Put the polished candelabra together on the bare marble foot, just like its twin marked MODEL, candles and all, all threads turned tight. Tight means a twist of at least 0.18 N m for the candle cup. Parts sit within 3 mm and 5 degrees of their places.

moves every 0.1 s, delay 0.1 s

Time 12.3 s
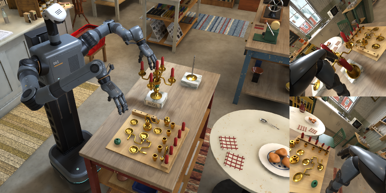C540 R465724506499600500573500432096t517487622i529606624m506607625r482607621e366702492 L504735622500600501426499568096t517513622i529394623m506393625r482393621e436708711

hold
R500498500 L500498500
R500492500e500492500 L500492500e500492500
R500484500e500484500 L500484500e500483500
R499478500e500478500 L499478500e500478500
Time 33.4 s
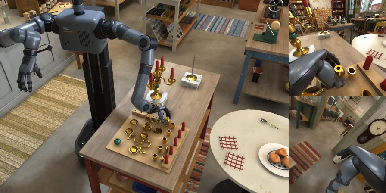C540 R360697518499600501477500403096t517487622i529606623m506607625r482607621e299674597 L537787543547585476454501411042t517483623i526424625m506425625r487460567e506676584

Lt500496500i499505500m500505500
Lt500496500i499505500m500505500
Lt500501500i499505500m500501500
Lt500496499i500502499m500502499
Lt500488498i500505499m500505498r500500498
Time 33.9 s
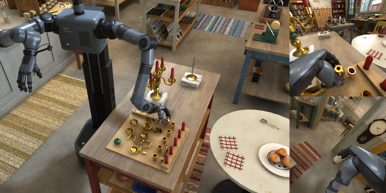C540 R360697518499600501477500403096t517487622i529606623m506607625r482607621e299674597 L537787544547585476454501411035t517481624i526430625m506429625r487460567e506676584

Lt501482496i500506498m500507497r500500497
Lt501487498i500505499m500506498
L500499500t501487498i499507499m500507499r500500497
L500493500r500500497
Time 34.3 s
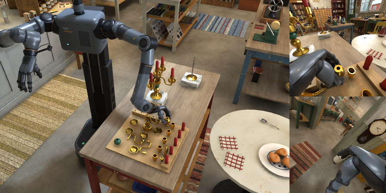C540 R360697518499600501477500403096t517487622i529606623m506607625r482607621e299674597 L537787543547585476454500411033t517479623i526430625m506430624r487460564e506676584

L501484500500499499500m500507498e502487504
L503473498500498499500t501486497r500500497
L505463495500496500500t501485497i499507498m500508497
L508453493500493500500t502483496i499508498r500500497
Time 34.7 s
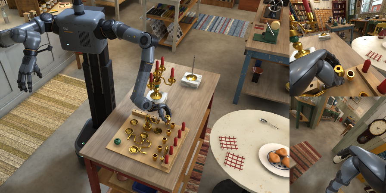C540 R360697518499600501477501403096t517487622i529606623m506607625r482607621e299674597 L538781543548584476455501411033t517479624i526430625m506430625r487460561e507672585

L511446491500491500500t502481496i499509498m500509497r500499497
L512443489500490500500
L513443488500490499500
L513444487501490499500r500499499
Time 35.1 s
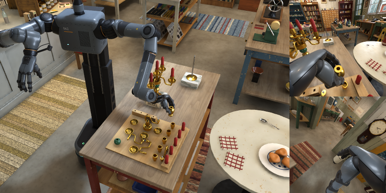C540 R360697518499600501477500403096t517487622i529606623m506607625r482607621e299674597 L542758540550585482466500406032t516479623i526431625m506430625r487459557e511663592

L513445487501490499500e498488501
L513448489500491499500e497489498
L511453490500492499500
L509460492500493500500
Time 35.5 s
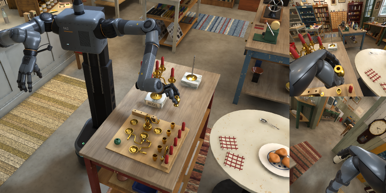C540 R360697518499600501477500403096t517487622i529606623m506607625r482607621e299674597 L547734535552585490480501402032t516479624i526431625m506430625r487458556e510658594

L508466493500495500500
L507473495500497499500
L505479496
L502488498
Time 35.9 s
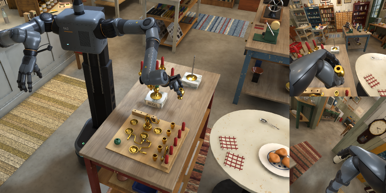C540 R360697518499600501477500403096t517487622i529606623m506607625r482607621e299674597 L551719532552585494488501401032t516479624i526431625m506430625r486458556e509656593

Lt503481496r500499500
hold
hold
B499500503
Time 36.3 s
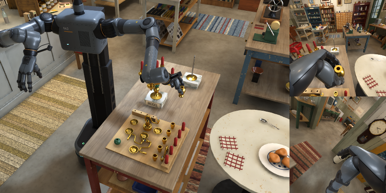C540 R360697518499600501477500403096t517487622i529606623m506607625r482607621e299674597 L551716531553585494489501401032t517479624i526431625m506430625r486457556e509656593

B495500513
B490500529
R502498503 L502499504 B484499545
R505497504 L504499506 B480499557
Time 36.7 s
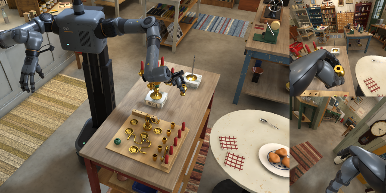C540 R365697518500600501481501402096t517487622i529606623m506607625r482607621e302674595 L556717538553585497492501400032t517479624i526430625m506430625r486457556e512656599

B477499564
L502499503 B475498569
B473498573
B474498572
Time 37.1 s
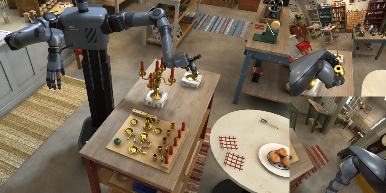C540 R396697524499600500499500400096t517487622i529606623m506607625r482607621e319674587 L580717580553585507511501401032t517479624i526430625m506430625r486457556e524656631

B475498567
B478499561
B481499550
B485499538
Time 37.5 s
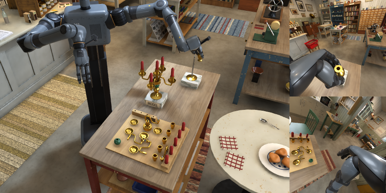C540 R427696537499600500520500402096t517487622i529606623m506607625r482607621e338674582 L594717631550585517532501405032t517479624i526430625m506430625r486457556e530656668

L497498496 B490499525
R497501497 B496500510
R496501496 L498499495
R497502496
